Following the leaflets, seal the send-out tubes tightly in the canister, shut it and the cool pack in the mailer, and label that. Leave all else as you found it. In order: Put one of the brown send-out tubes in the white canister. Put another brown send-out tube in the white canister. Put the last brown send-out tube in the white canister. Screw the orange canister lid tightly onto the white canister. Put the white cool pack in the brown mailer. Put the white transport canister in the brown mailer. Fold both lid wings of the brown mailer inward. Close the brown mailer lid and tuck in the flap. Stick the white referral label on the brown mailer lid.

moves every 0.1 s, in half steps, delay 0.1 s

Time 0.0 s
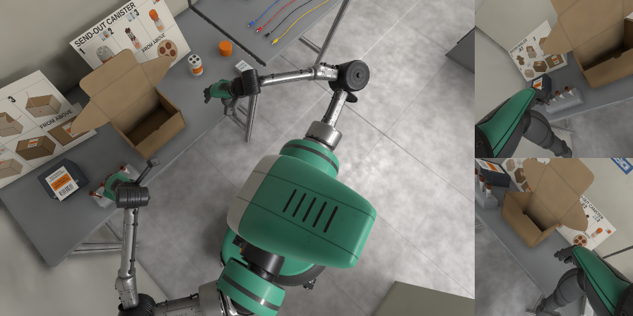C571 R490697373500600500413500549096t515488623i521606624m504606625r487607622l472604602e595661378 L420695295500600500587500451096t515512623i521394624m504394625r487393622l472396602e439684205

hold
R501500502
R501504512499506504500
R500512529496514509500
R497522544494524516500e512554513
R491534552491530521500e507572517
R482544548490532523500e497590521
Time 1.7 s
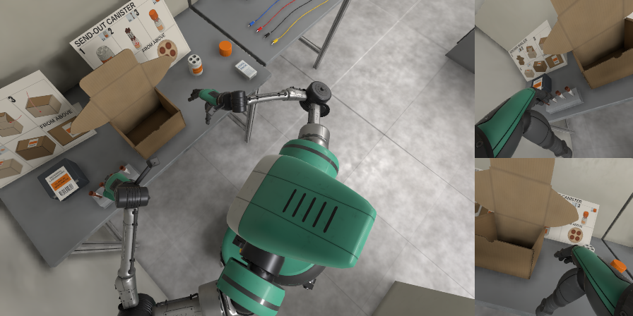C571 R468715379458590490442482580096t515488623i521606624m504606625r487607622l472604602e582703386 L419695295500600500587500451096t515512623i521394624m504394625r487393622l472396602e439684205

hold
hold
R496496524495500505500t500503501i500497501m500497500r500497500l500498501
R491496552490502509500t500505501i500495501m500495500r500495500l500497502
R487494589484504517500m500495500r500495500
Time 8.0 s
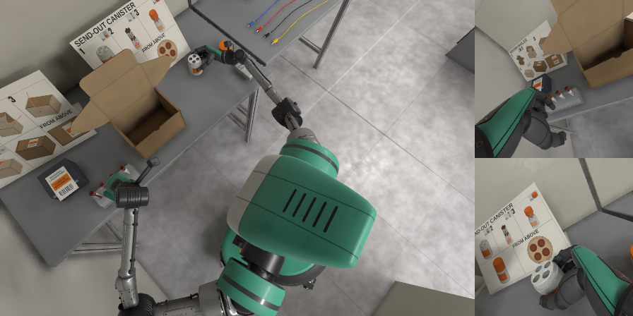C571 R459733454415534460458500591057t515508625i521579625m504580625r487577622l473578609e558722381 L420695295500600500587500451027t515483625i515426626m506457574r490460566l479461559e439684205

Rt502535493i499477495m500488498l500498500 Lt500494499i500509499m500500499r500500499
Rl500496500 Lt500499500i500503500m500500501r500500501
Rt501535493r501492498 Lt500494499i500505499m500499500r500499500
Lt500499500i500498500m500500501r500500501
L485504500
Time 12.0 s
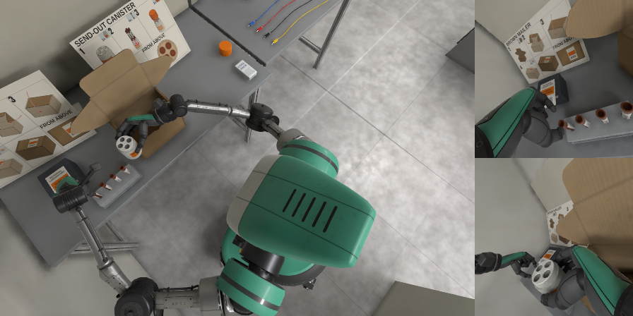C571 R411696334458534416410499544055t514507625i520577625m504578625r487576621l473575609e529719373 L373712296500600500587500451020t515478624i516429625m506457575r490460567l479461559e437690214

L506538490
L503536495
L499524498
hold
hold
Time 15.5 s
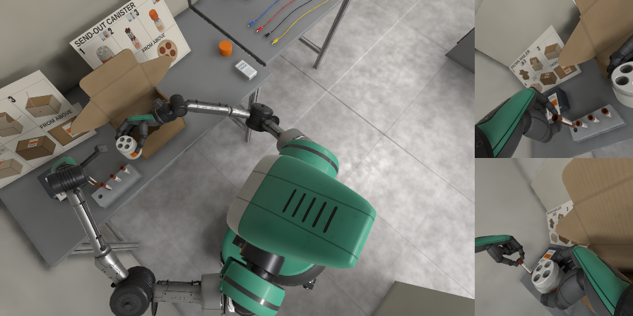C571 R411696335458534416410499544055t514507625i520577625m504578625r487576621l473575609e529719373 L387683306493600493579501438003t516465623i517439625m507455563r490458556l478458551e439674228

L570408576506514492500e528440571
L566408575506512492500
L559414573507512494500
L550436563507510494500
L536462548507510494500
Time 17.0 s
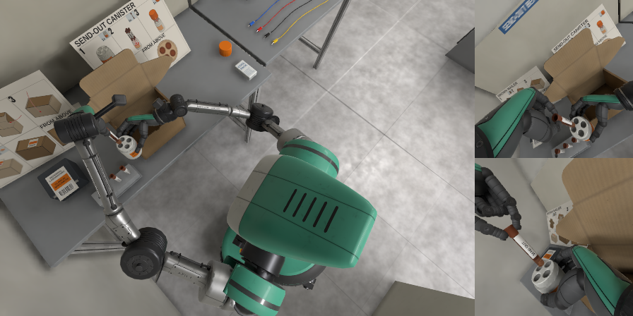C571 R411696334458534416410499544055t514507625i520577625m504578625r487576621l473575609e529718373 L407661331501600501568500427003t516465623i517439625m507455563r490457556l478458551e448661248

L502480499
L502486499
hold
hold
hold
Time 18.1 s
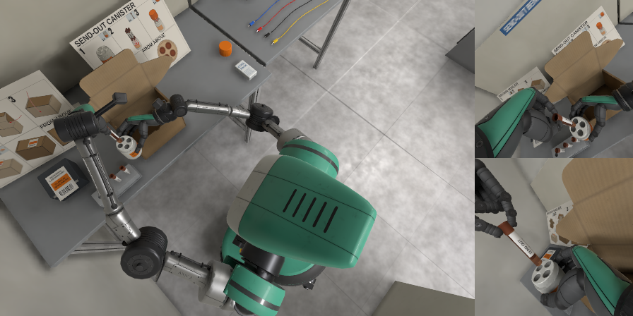C571 R411696334458534416410499544055t514507625i520577625m504578625r487576621l473575609e529718373 L408660330501600501568500427003t517465623i517439625m507455563r490457556l478458551e448661248

Rt503536493
hold
L502502499t502472487
L502508499
L502514499
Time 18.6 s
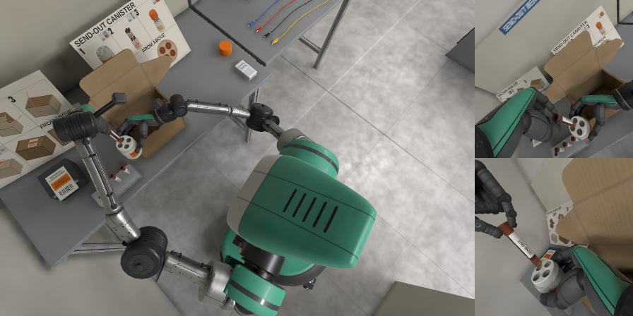C571 R411696335458534416410499544055t516507625i520577625m504578625r487575621l473575609e529718373 L409660330502600501568499427003t518465623i517439625m507455563r490457556l478458551e448661248

L502514499
L502508499
Rt500536493
hold
hold
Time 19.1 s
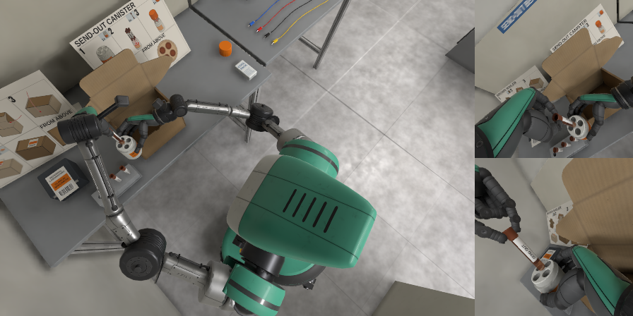C571 R411696335458534416410499544055t515507625i520577625m504578625r487575621l473575609e529718373 L409663330502600501568499427003t518465623i517439625m507455563r490457556l478458551e447663246

R500498500 L502520499
L502542499t501472487e484524478
L502564499
L500576500
L502576499
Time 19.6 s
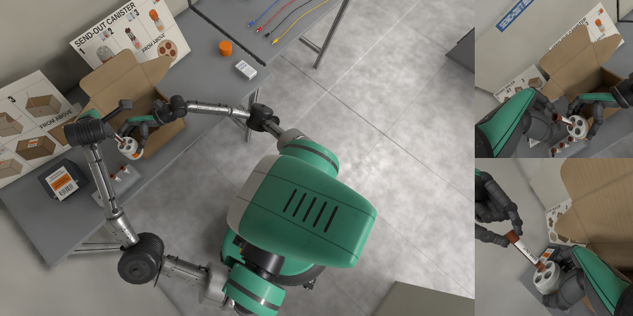C571 R411697334458535416410500544056t510507624i520577625m503578625r487576621l473575609e529719373 L409670330501600501568500427001t516464623i517441624m507455563r490457556l478458551e443668242

Rt509537493r501494500 L500566500t504472487i505528486
L502538501t504479490i503519490
Lt504480491i503518491
Rm500491498r500494499 Lt501508504i498492504m500501511r500503510l501503509
Lt502498501i499500501m500501510r500503509l501503508
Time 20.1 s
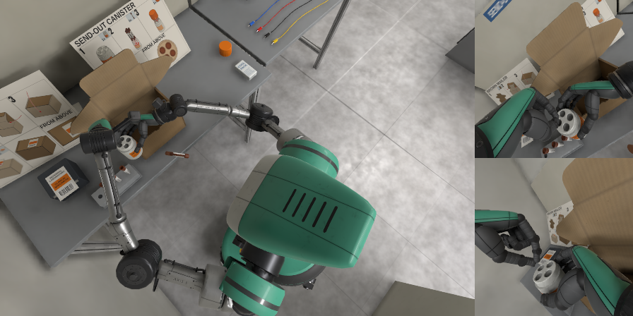C571 R411695335458534416410499544056t514507624i520578626m504577625r487574622l473575609e529718373 L409680330502600501568499427000t514457621i517448622m507455563r490457556l478458551e441674240

Lt501508503i498494503m500500506r500501505l500501505
Lm499500502r500500502l500500502
Li499496501m499500502r500500502
hold
Li500499500m500500501
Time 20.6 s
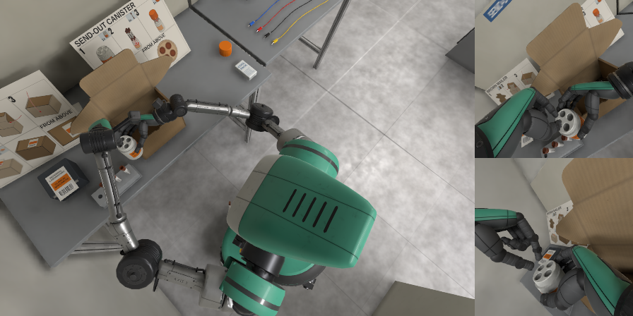C571 R411696335458534416410499544056t515507624i520578626m504577625r487574622l473575609e529718373 L409680330502600501568499427001t515465624i516442625m506456574r490460565l478461559e441673240

hold
hold
hold
hold
hold
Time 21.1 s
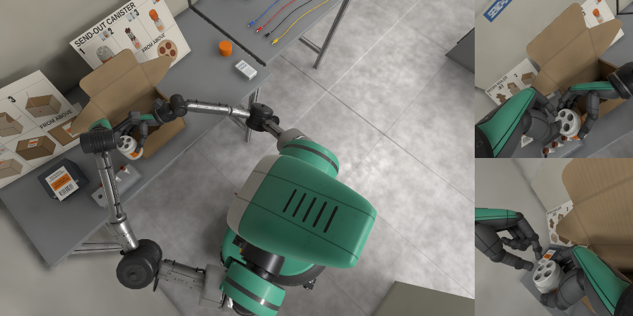C571 R411696335458534416410499544056t515507624i520578626m504577625r487574622l473575609e529718373 L409680330502600501568499427002t515465624i516441625m506456574r490460566l478461559e441673240

hold
hold
hold
hold
hold
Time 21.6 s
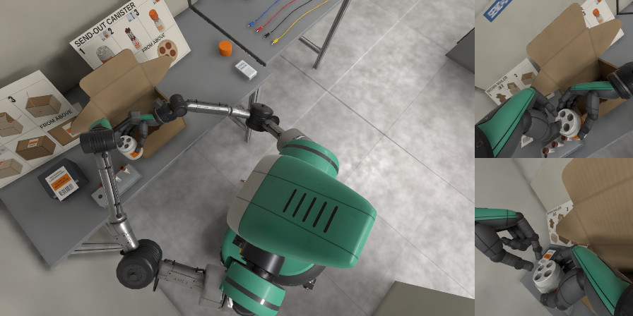C571 R411696335458534416410499544056t515507624i520578626m504577625r487574622l473575609e529718373 L409680331502600501568499427002t515465624i516441625m506456574r490460566l478461559e441673240

hold
hold
hold
hold
hold
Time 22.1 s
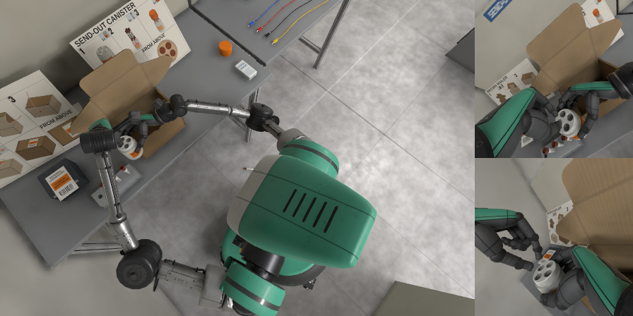C571 R411696335458534416410499544056t515507624i520578626m504577625r487574622l473575609e529718373 L409680330502600501568499427002t515465624i516441625m506456574r490460566l478461559e441673240

hold
hold
hold
hold
hold
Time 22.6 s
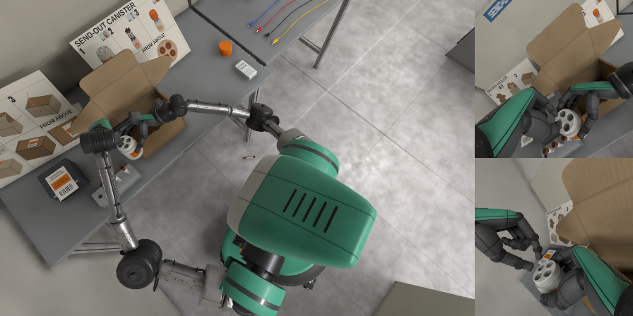C571 R411696335458534416410499544056t515507624i520578626m504577625r487574622l473575609e529718373 L409680330502600501568499427002t515465624i516441625m506456574r490460566l478461559e441673240

hold
hold
hold
hold
hold
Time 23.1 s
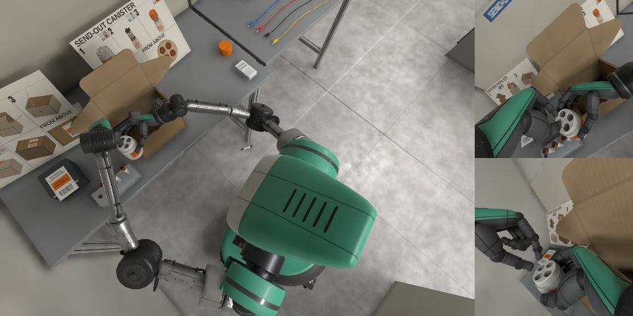C571 R411696335458534416410499544056t515507624i520578626m504577625r487574622l473575609e529718373 L409680330502600501568499427002t515465624i516441625m506456574r490460566l478461559e441673240

hold
Rt501537493
hold
hold
hold
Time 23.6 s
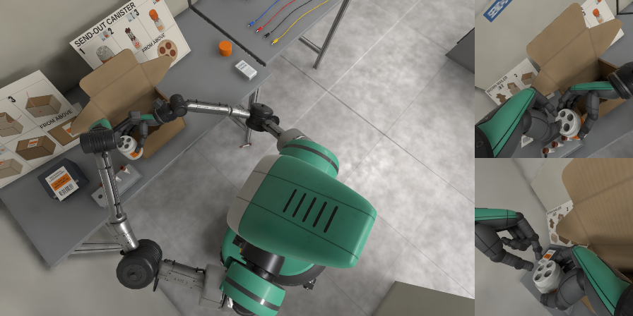C571 R411696335458534416410499544056t514507624i520578626m504577625r487574622l473575609e529718373 L409680330502600501568499427002t515465624i516441625m506456574r490460566l478461559e441673240

hold
R502498499501500504500 L479506485500496500500t500503500i499496500
R502498499502500508500 L456516468500494500500t500509500i499491500
R502498499505500509500 L435536445t500512500i499488500
R501498498505500509500 L427556431498496501500
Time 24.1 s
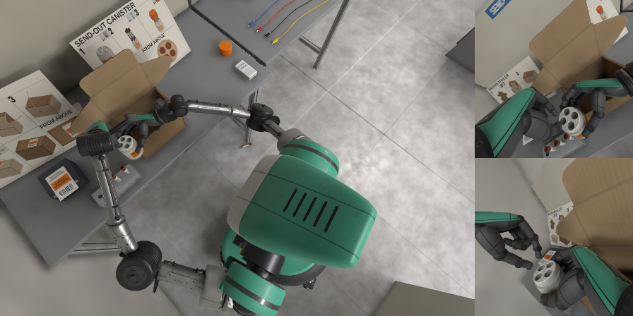C571 R411696335457534416410496544056t514507624i520578626m504577625r487574622l473575609e529719373 L404682327502600500570499428010t515471624i515436625m506456574r490460566l478461559e440676236

R503500497505500509500 L425570421499498502500
R503500497503500510500 L429574420
R502498499502500508500 L434578423501500502500e491542430
L442580431501498502500e497538435
L460574451
